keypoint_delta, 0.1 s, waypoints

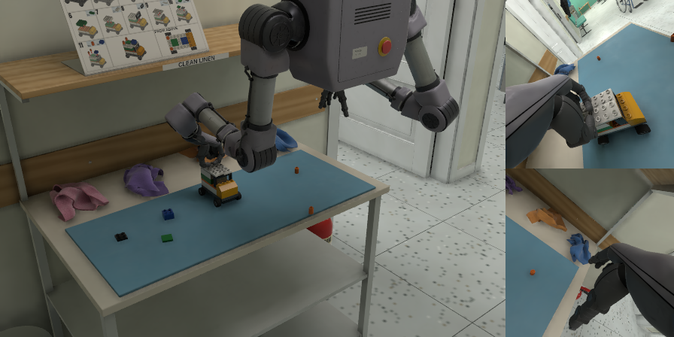R 279 697 1867, 0 100 0, -60 0 80, 96, tips 15 -12 123, 26 105 124, 5 106 125, -16 106 122, -40 102 103. L -148 812 1657, 1 100 0, -68 1 -73, 0, tips 16 -34 108, 22 -56 109, 5 -43 74, -11 -40 66, -27 -37 59. Base. Camera 935, -1 44 90, 100 1 0

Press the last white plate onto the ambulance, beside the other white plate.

R500501500 L501505500497500497503500504t500498500i500499500m500499500r500499500l500500501 B500500500
